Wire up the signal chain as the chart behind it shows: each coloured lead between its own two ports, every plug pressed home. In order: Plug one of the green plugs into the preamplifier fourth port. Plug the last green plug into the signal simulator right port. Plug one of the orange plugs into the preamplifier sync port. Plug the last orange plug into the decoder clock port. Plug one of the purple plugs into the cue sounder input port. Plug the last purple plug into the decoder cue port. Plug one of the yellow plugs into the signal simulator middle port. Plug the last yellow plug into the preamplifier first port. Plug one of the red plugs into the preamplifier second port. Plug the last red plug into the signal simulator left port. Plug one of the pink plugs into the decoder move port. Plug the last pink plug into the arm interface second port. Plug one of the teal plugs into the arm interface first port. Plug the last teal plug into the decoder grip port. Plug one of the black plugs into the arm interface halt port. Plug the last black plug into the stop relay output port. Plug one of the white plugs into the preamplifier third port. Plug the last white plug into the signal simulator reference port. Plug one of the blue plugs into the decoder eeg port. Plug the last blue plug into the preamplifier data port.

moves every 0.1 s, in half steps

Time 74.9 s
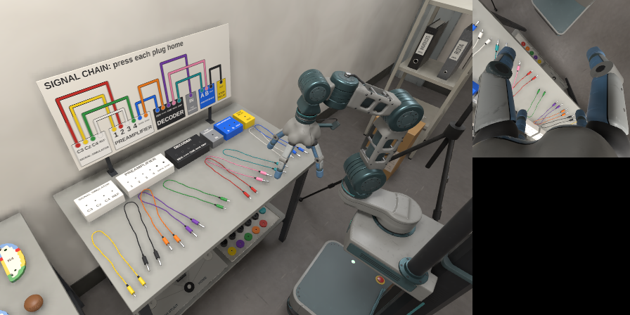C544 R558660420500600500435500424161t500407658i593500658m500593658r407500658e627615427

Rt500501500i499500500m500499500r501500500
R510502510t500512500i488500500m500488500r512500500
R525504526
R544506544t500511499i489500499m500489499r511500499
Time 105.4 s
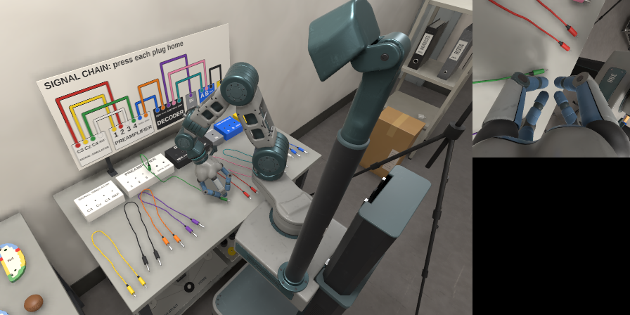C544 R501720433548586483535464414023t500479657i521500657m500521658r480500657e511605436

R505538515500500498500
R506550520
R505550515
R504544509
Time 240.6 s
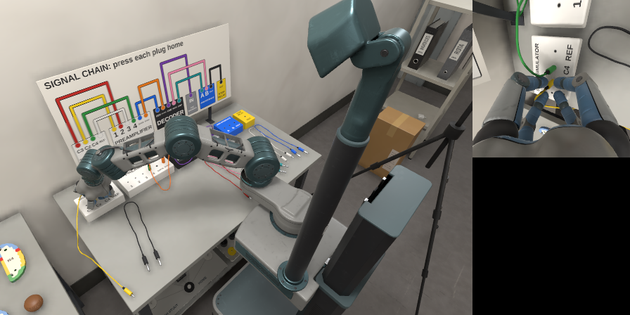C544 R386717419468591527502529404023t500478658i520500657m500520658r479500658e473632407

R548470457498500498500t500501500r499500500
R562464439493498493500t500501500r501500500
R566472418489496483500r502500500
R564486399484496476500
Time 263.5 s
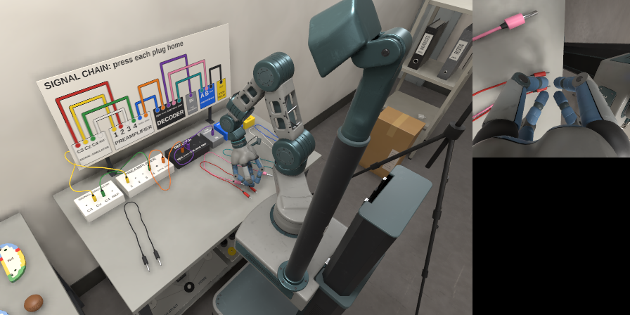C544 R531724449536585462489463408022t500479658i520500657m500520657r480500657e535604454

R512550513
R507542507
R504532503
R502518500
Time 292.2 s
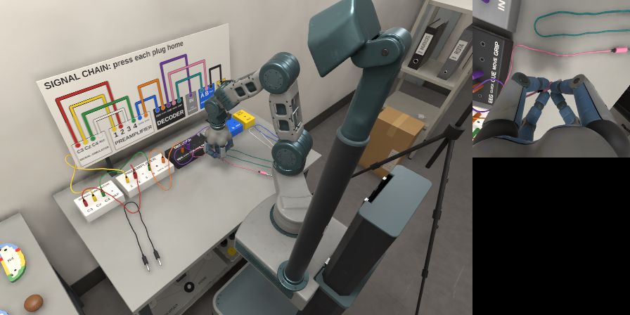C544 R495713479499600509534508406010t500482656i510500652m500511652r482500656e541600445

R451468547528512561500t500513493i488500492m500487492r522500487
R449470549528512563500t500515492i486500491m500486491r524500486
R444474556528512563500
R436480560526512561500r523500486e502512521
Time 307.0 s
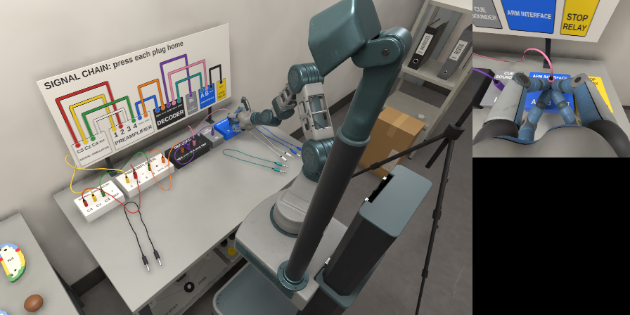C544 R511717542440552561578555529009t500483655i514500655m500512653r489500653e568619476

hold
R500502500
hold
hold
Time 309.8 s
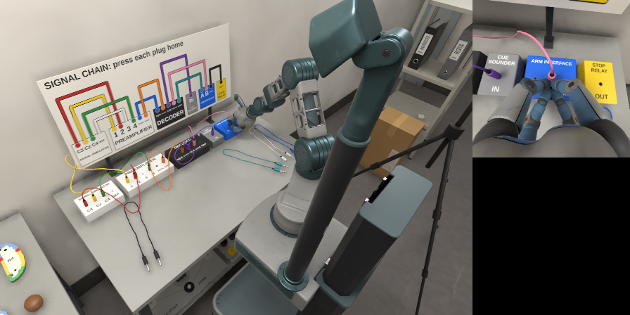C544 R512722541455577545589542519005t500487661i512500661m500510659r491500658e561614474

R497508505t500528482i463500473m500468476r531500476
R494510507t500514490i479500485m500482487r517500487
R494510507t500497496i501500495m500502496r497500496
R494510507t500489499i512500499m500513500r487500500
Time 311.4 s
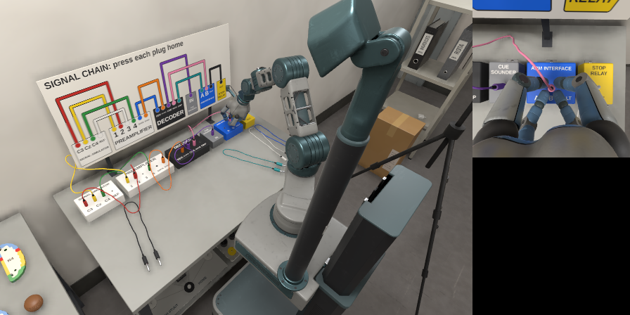C544 R507717544470591529595529505018t500480658i520500658m500517658r483500658e553613474

Rm500493499r507500499
Rm500499500r506500500
Rt500504498i494500498m500494497r506500497
Rt500515492i477500488m500478486r522500486
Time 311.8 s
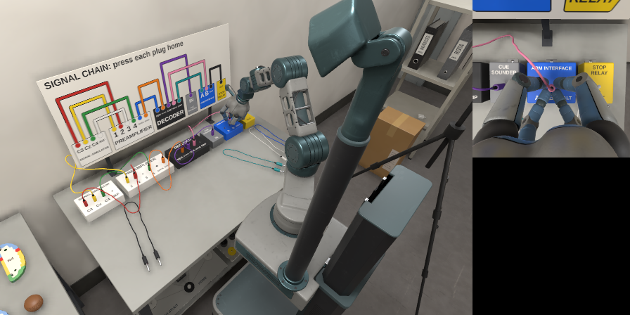C544 R508717544471591529596529504013t500482656i518500657m500514658r487500658e552614474

R500502502t500524485i464500476m500464473r535500472
Rt500524484i463500471m500461468r539500467
R500502502t500518489i470500479m500469477r531500476
R498508502t500520488i467500476m500467474r533500474
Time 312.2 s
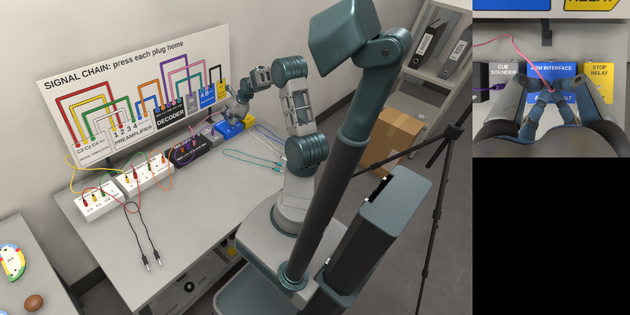C544 R508717544471591529596529504008t500485655i516500656m500512656r489500656e552614475

R498514500t500523486i464500472m500463471r536500470
R500522498t500524485i462500470m500462469r538500468
R500528498
R501532496r537500469
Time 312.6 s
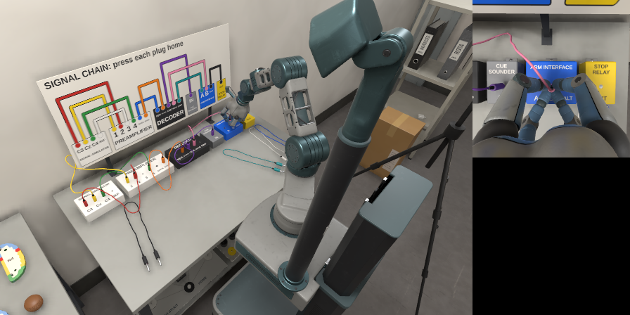C544 R508720544471591529596529505008t500485655i516500656m500511656r489500656e552614475

R498532498
R499530496
R501532496
hold
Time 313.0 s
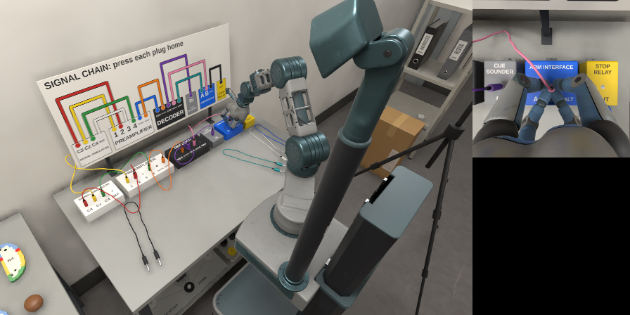C544 R508721544470590530595530505007t500485655i516500656m500511656r490500656e552615476

hold
R498520500t500515491i475500484m500475483r524500483
R497510504500500500500t500503499i495500498m500496498r504500498
R497508504t500498500i502500500m500502500r498500500
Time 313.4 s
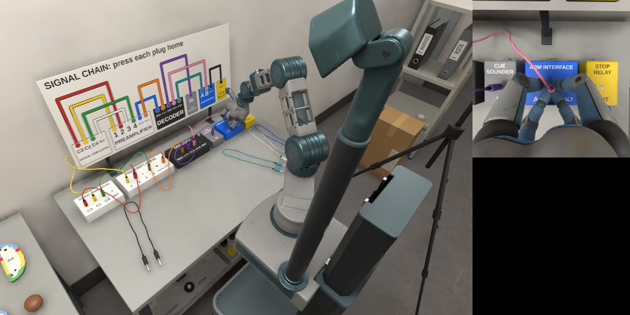C544 R508720544470590531595530505010t500484655i517500656m500512656r488500656e552615476

R497506504t500498500i503500500m500502500r498500500
R497502504
R498492502
R502482498i499500500
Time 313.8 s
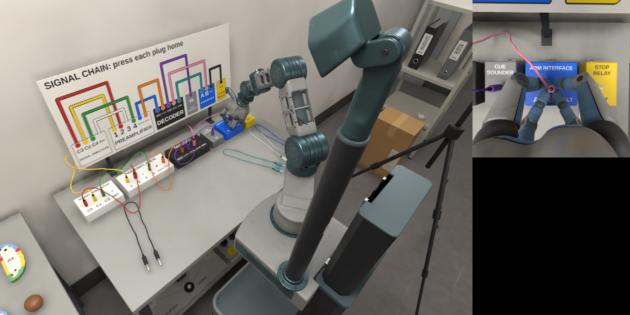C544 R508720544470591530595530505014t500482655i519500656m500515656r485500657e552615475

R507476493m500499499r501500499
R519474479t500502500r502500499
R532474466498500498500t500501500i501500500m500504500r496500500
R549470449494496491500t500498501i502500501m500506501r494500501
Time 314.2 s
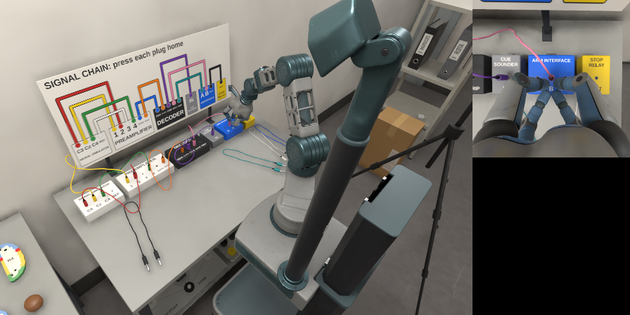C544 R513714539471591530596528505014t500483655i519500656m500516656r485500656e555610470

R562470435488492481500t500497502m500506502r493500501
R570482420478488469500t500497502i502500501
R573498413470486457500t500498501m500502501e502486472
R569512412466484448500e482498488
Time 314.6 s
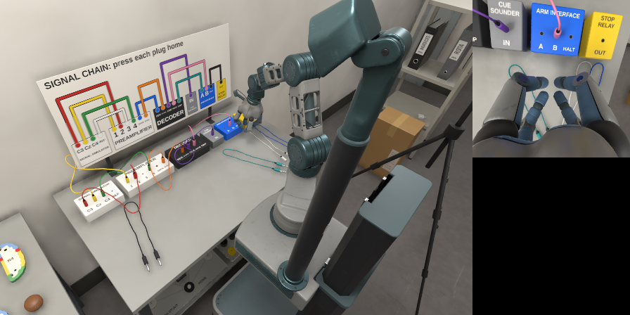C544 R528711522492599513599506511022t500479657i521500657m500520657r479500657e559604462

R566518416464482446500t500499500m500501500
R560520416462482445500
R560520418462482445500
R563524415462482445500
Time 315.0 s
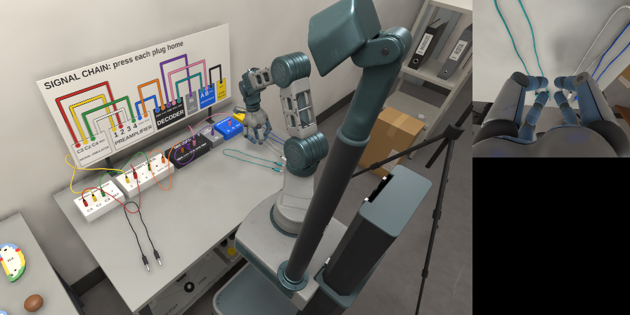C544 R542715504529595489593474527023t500479657i521500657m500521657r479500657e551606463

R565528413464482446500
R565530413469482451500
R562530419474486458500
R553526431482490470500
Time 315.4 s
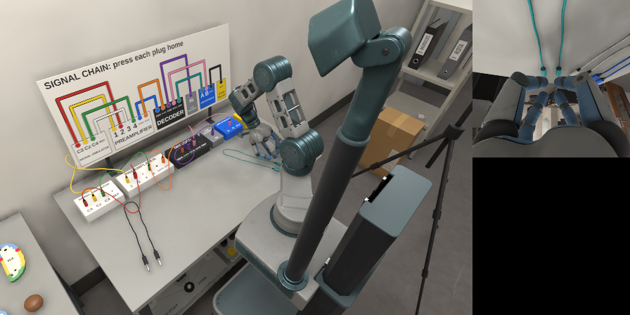C544 R557721486559577476577454544024t500479657i521500657m500521657r479500657e538612466

R539522451489494483500
R522514472495498493500
R509506488
hold
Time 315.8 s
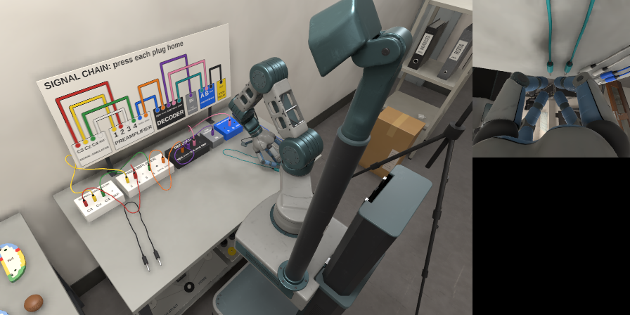C544 R561723481563573475574452546024t500479657i521500657m500521657r479500657e535614467

R500500500
hold
hold
hold
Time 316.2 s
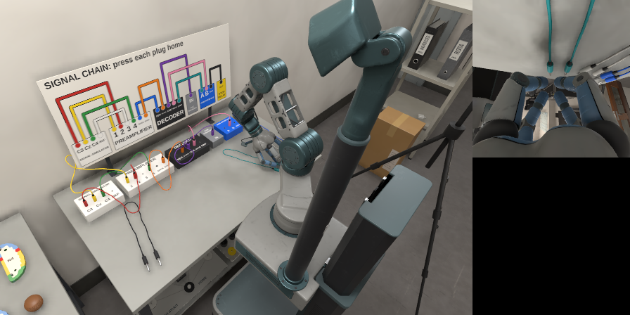C544 R561723481563573475574452546024t500479657i521500657m500521657r479500657e535614467

R500514498e498514502
R500530498e492524509
R500538498
R500536498
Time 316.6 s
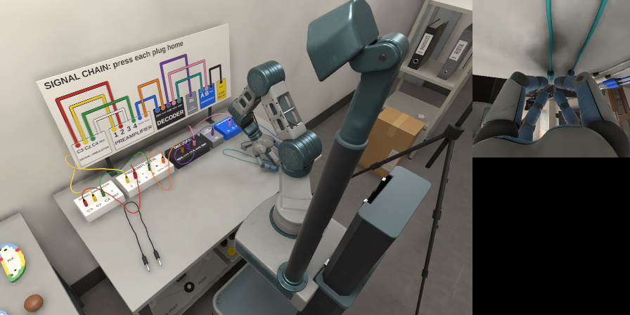C544 R561729480563573475574452546024t500479657i521500657m500521657r479500657e533618469

R501532496500500500500
R500524498
R500512500
Rt500498501
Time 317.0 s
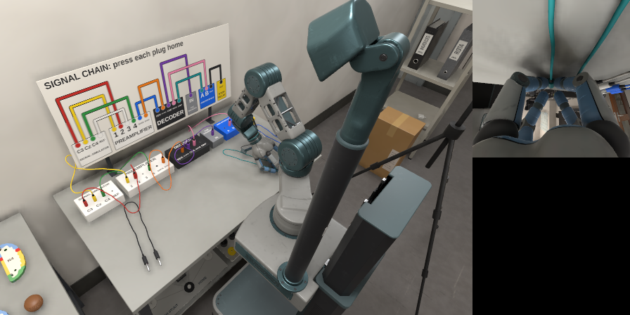C544 R561733480564573474574452546022t500480656i520500657m500521657r479500657e531621471

Rt500504498i492500497m500490496r509500496
Rt500510495i483500491m500481490r519500491
Rt500515492i476500486m500475485r524500486
Rt500514493i478500487m500483490r517500490
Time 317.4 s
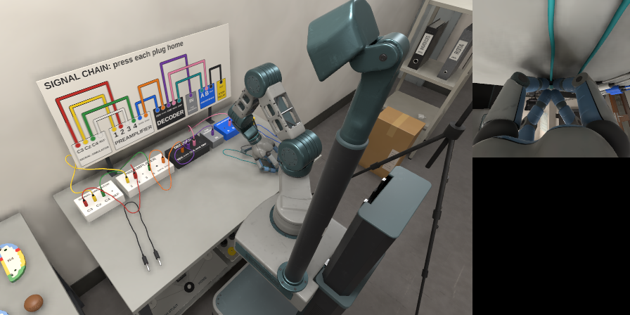C544 R561733480563573475574452547008t500482655i517500655m500509652r490500652e531621471

Ri479500488m500488492r512500492
Rt500516492i475500485m500484490r516500490
Rt500523486i465500475m500474480r526500480
Rt500524485i463500473m500473478r527500478
Rm500473478r527500478
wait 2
R494484507t500520488i468500477m500477483r523500483
R485464515503502505500t500518489i471500480m500480485r520500485
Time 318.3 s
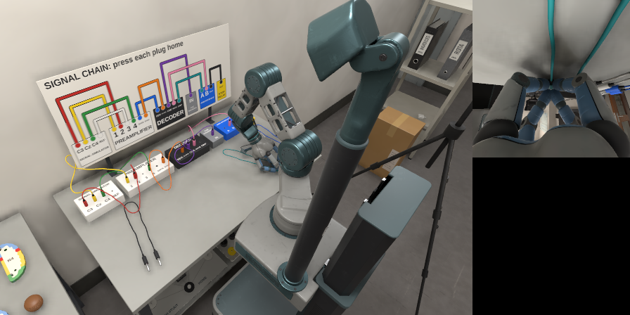C544 R561732481563573475574452547007t500483655i516500655m500508651r491500651e532620471

R467450532511504517500t500515492i475500484m500484489r516500489
R451446547519506528500t500510496i483500491m500491495r509500495
R441448559526508540500t500508496i485500492m500494496r506500496
R438454565531510547500t500510495i483500490m500491495r509500495
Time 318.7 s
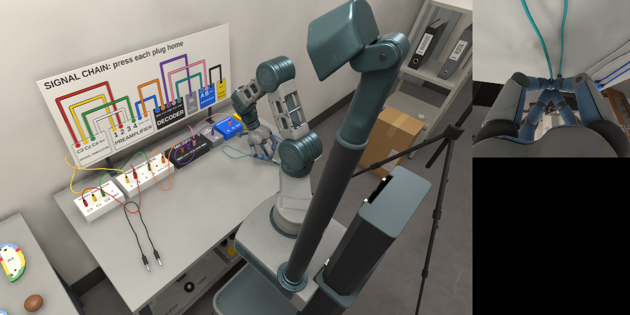C544 R550722490547587483584462538009t500482656i517500656m500509652r490500652e542610463

R440460563534512552500t500512494i480500489m500489493r512500493
R440464561534512552500t500514493i478500487m500486491r514500491
R443468558534510552500r514500491e573476462
R444470556534510554500
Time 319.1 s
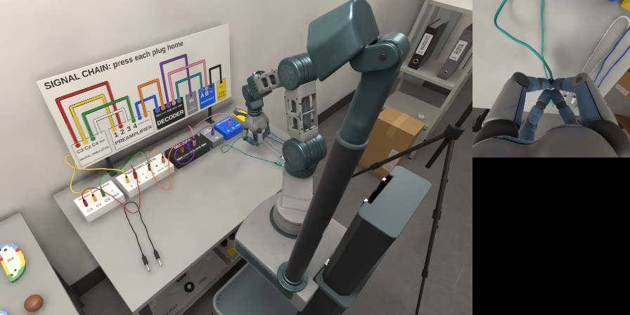C544 R537714504512599504596487524008t500482655i517500656m500509652r490500652e557603454

R446470554534510554500
R444472556536512554500
R439472559536510554500
R436472560534510554500
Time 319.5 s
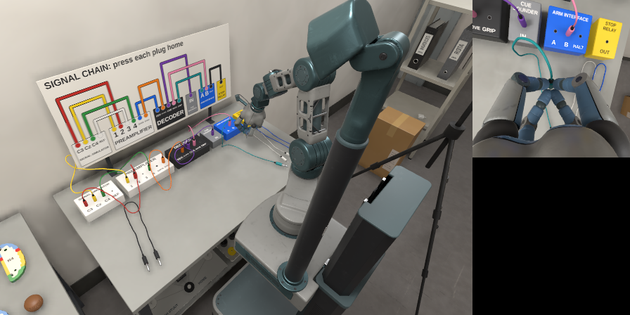C544 R524708516476593529597519518008t500482655i517500656m500509652r490500652e566601450

R431478567534510554500
R424488572532510552500
R433514568525508538500
R446538554516504524500
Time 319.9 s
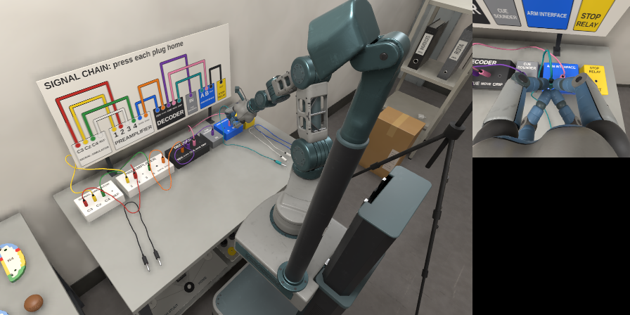C544 R509705531451572549587546518008t500482655i517500656m500509652r490500652e564604458

R465550532509502514500
R485548513
R498532502
R500514500t500511495i481499490m500490494r510500494
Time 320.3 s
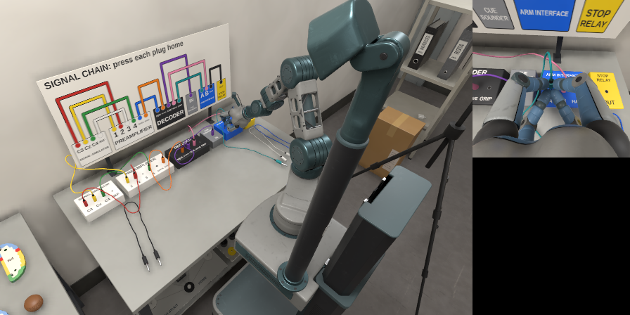C544 R504714536448567553584551519008t500482655i517500656m500509652r490500652e559610468

Rt500506498i489499495m500497499r503500499
Rt500504498i492499496m500501500r499500500
Ri492499496r501500500
Rm500499499
